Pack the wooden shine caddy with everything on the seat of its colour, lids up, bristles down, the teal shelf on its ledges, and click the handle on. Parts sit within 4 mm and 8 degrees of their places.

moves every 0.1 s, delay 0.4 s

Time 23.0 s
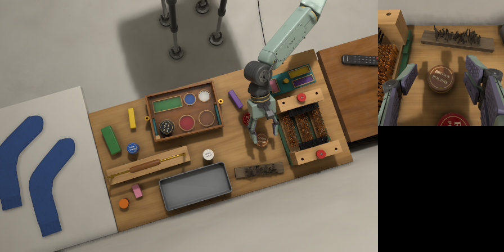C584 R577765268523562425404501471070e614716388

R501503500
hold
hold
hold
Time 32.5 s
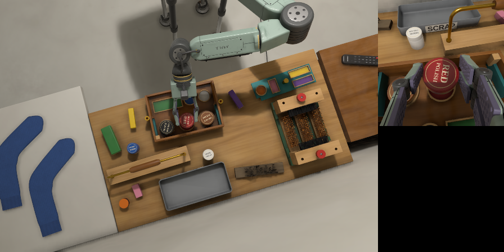C584 R505756283508562422400501491054e588710349

R500521500
R501514500
R501506500
hold
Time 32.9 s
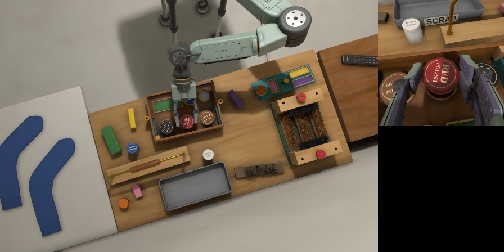C584 R505766282508562422400501491054e588715347

R500500500
hold
R500500500500500500511
hold
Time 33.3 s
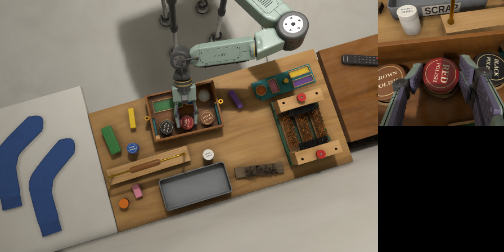C584 R505771282508562422400501491054e588718347

hold
hold
R500498500
R500488500
R498476500499500500495
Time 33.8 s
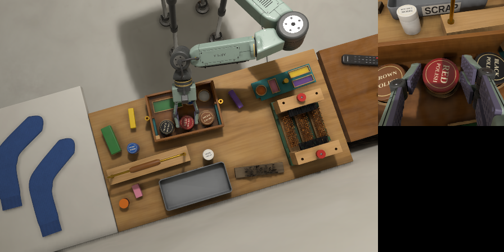C584 R505771282508562422400501491065e588718347

R489463498499499500500e489479498
R477458495499497500500e474476488
R458471492499495500500e454482473
R445490490499493500500
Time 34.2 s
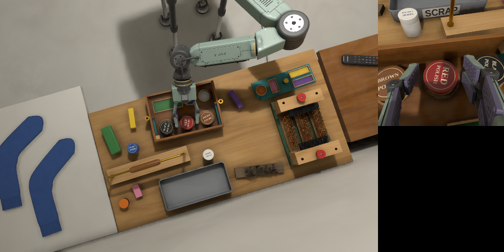C584 R505768282508562422400501491065e588717347

R436500489498492500500
R437501489498492499500
R437501489498492500500
R437501489498492500500
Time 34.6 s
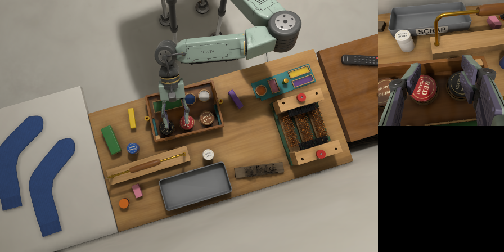C584 R492754280512561422401500485060e578709342

R437502489497492500500
R437502489497492500500
R439502489498493499500
R444501490498494499500
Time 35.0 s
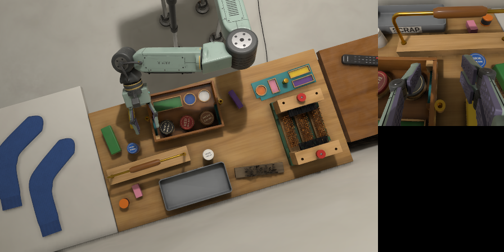C584 R463755274523559423404500472060e538710327

R457501492498495500500
R470501495
R487500496499499500500
R496500498
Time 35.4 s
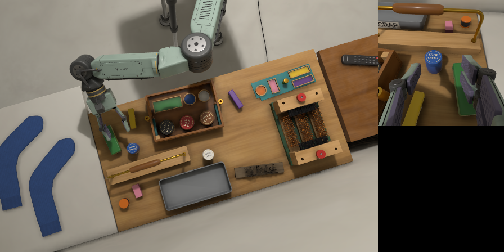C584 R440755270532557424408501462060e513713327

hold
hold
hold
hold
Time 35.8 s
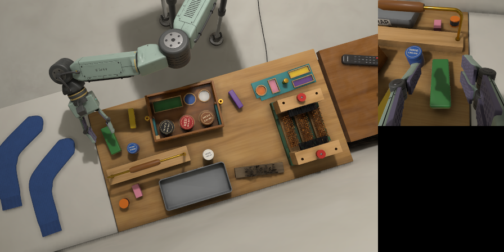C584 R429755269536556425409501458060e496717332

R500501499
hold
R500500499
hold
hold
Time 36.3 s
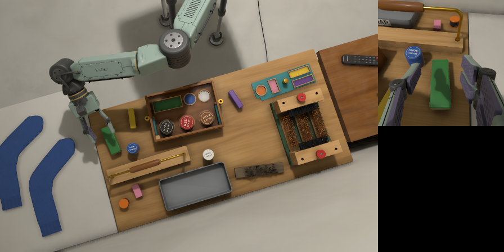C584 R429755268535556425409500458060e496717331

hold
R502512496500500501494
R505524492
R507535490
R505535491
R503529493
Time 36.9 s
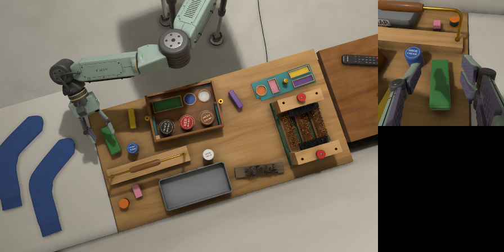C584 R429755268535556425409500458060e496717331

R502519495500500500477
R501509498
R501504499
R500501500
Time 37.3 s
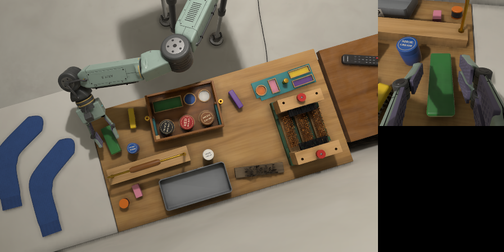C584 R431769264535556425409500458054e497725330

hold
hold
R500488500
R502473501
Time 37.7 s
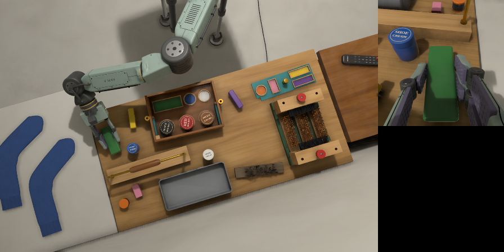C584 R432773263535556425409500458040e498726329

R507457504500504500500
R512452507501510500500
R521467511501519500500
R527485516500526500500
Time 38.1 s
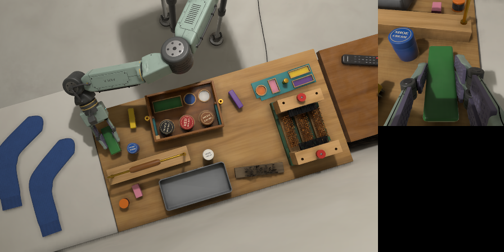C584 R432772263535556425409500458039e498725329

R534497520500532500500
R538500523500535500500
R540502525501537499500
R539502526501537499500
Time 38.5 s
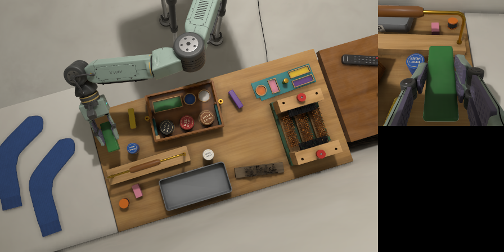C584 R438755267519556420403500477039e520712327

R539501526501537500500e596504540
R538501526501536500500e586502549
R535501525500534500500e571498552
R528500521500529501500e548490546
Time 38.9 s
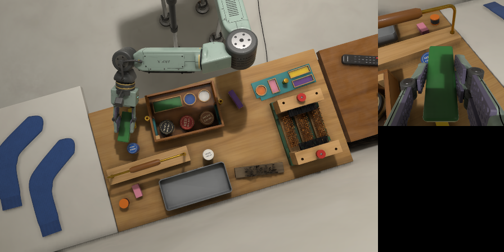C584 R454755277478556420404501527039e562710333

R526501518500525500500
R524500515500522500500e523486534
R523499512500520501500e525516524
R520498511500518501500e526544514
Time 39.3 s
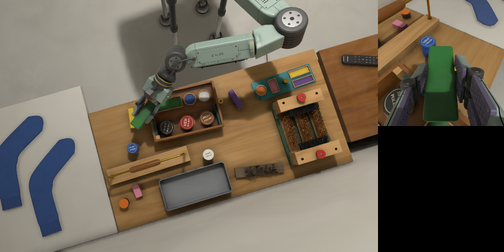C584 R469755287443557441428501570039e591709353

R519499512500518501500e522556509
R517500513500517501500e515552507
R517500512500517500500e510547505
R512500508500512500500e504529502
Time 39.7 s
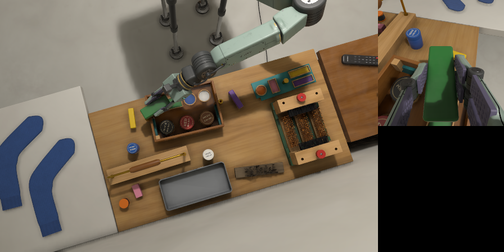C584 R479755294428557461453501588039e602713364

Re501514500
hold
hold
R499509500
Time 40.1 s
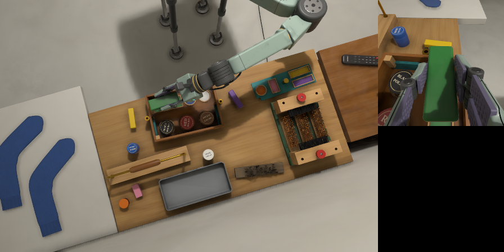C584 R485755298421557476472501596039e606728366

R498518500
R498525500
R500527499
R500523500
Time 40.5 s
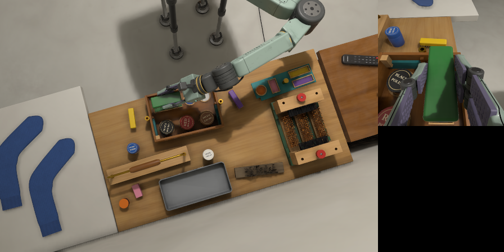C584 R486755299420556480477501597039e606732366

R500516500
R500511500
R500509500
hold
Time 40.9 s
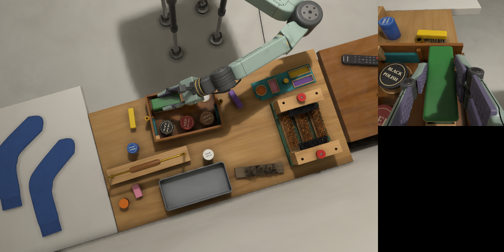C584 R486766299420556480477501597039e606738366

hold
hold
R500501500500501500510
hold
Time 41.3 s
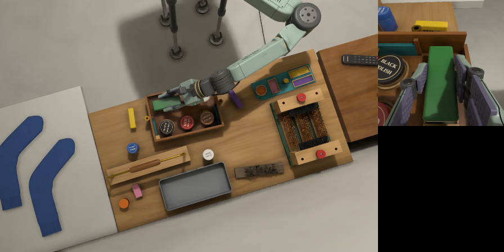C584 R486771299420556480477501597039e606740366

R500500500
hold
R500494500
R501484500
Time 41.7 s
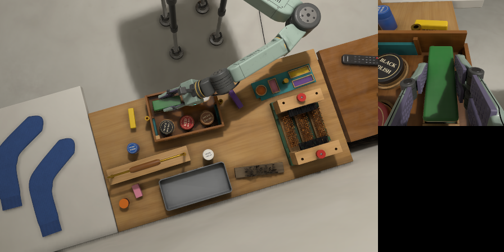C584 R486771299419556481477501597043e606740366

R503471497500498500513
R508460491500494499500
R518463479501486499500
R530481466501476498500
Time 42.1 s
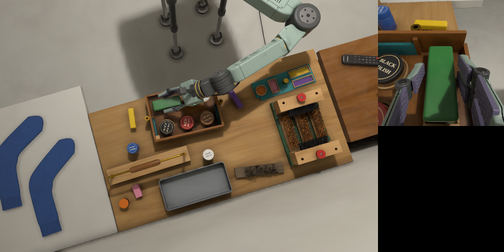C584 R486769299419556481477501597049e606739366

R539496457501469498500
R542501454502467498500
R542502455502467498500e491458506
R544502453502466498500e492483496
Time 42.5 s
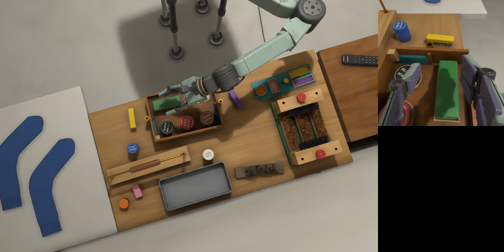C584 R489756295422557473468500595062e607729368

R543502454502467498500e491493489
R541502456502468499500e491502483
R535501462502472499500e492509481
R526502473501479499500e493509484
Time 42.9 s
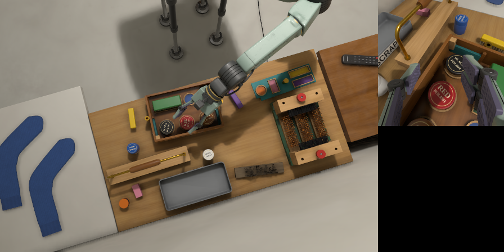C584 R508755274447561441425500566062e605707372

R516502484500487499500
R507501494
hold
hold
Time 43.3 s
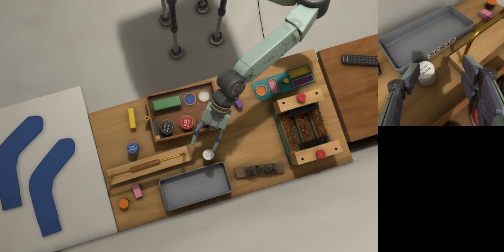C584 R524755257476564427405499531062e602709366

hold
hold
R499509497503500499494
R499519494504500498500
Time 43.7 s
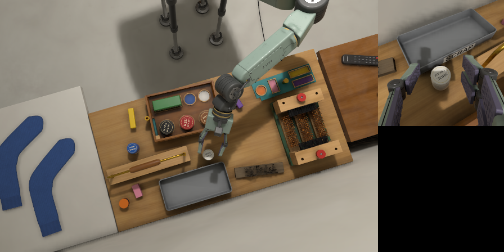C584 R527756255482564425403500523062e601709365

R498526492503500499500
R498526493
R498521495
R499515496500500500476
R500507498
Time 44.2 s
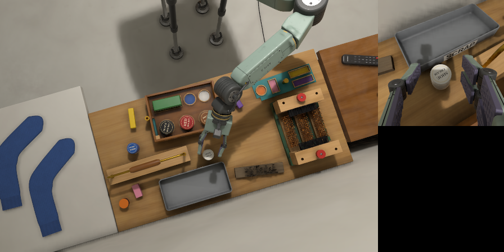C584 R527761253483567427403501523056e599712361

R501503500
R500501500
hold
hold
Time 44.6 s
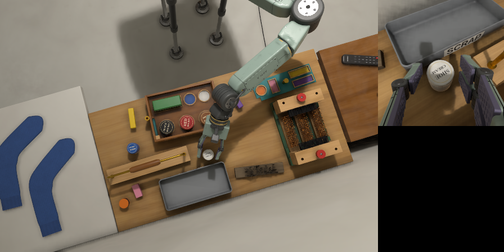C584 R526769251483567428403500523050e599716359

R500490500500500500491
R500476501
R500459504500501500500e498474509
R499452512500504500500
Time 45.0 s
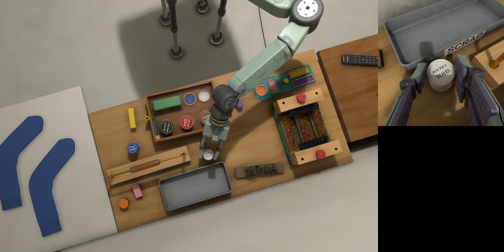C584 R526769251483567428403500523040e599716359

R498464531500511500500
R498483549500518500500
R498496558500522500500
R497500561500523500500
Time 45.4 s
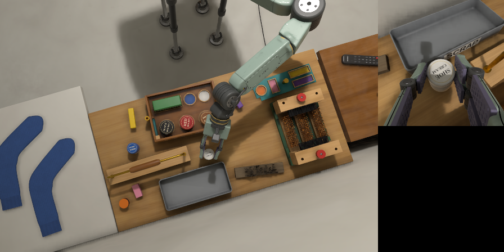C584 R526757252482567428403500524040e599707363

R497502562501523501500
R497502562501523501500
R497502560500522500500
R497502555500520500500
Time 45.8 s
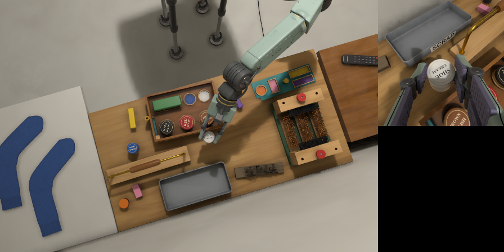C584 R525750273465567435412501548040e610710381

R498502544501517500500
R499501529501512500500
R499501515
R499501505
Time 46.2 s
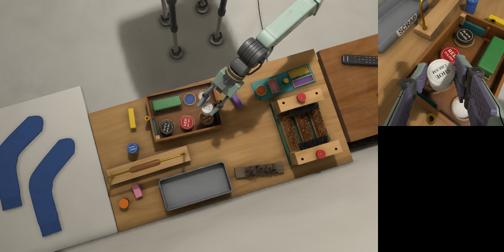C584 R524751295448567447429501570040e616719394

hold
hold
R500509499
R500518499
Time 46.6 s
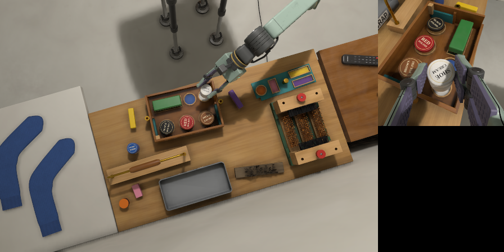C584 R523751309440567457442501581040e619727402

R499526499
R500528500
R500523500
R501515500500500500500
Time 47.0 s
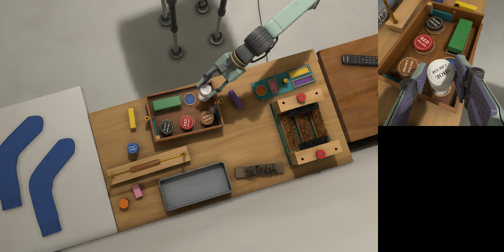C584 R523754309440567457442500581040e619729402

R500511500
R500509500
hold
R500501501
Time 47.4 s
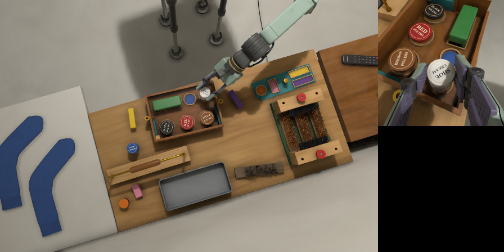C584 R523764308440567457442500582040e619733403

hold
hold
R500501500500500500511
hold
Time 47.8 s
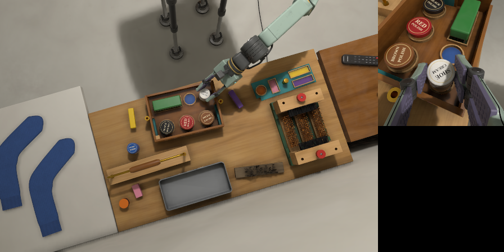C584 R523767308440567457442500582040e619734403

hold
hold
hold
hold
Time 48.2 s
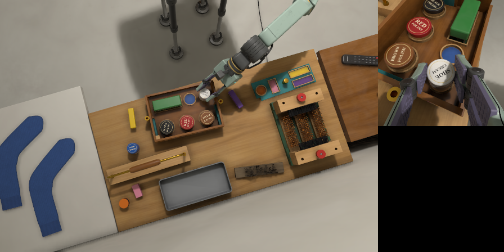C584 R523767308440567457442500581042e619735403

R500493500
R499481499
R490473493500496500511
R475472482500489501500
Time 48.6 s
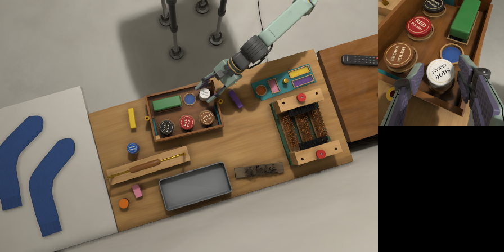C584 R523767308440567457442500581051e619735403

R462481473499484502500e485450459
R455492470498481502500e479466445
R451499467497479502500e472486431
R448501465497477502500e462494422
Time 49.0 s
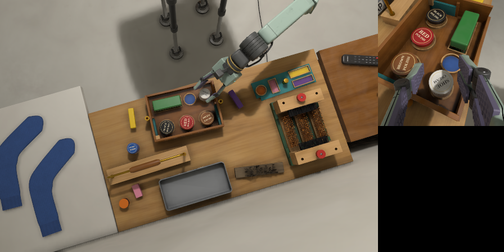C584 R519757305443567452436500577055e618725397

R446500462497476502500
R445499462496476502500
R445500462496475502500
R445501462496475501500
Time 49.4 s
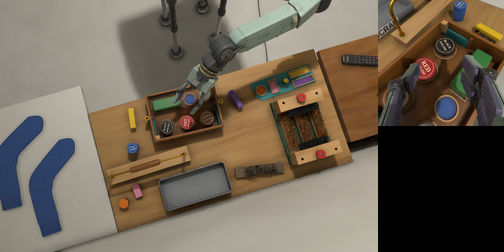C584 R501755293455565438419500559062e610716378

R446501463496476500500e411495449
R446501464496476500500e408498460
R451501467496478500500e413503472
R464501476497484500500
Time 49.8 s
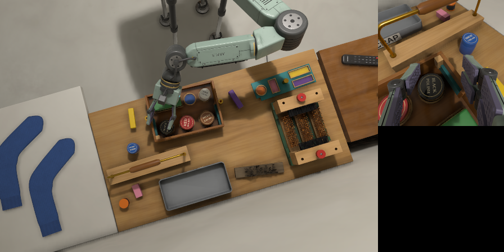C584 R478755277478561424404499528062e585713345

R477500484498489500500
R491501492
hold
hold
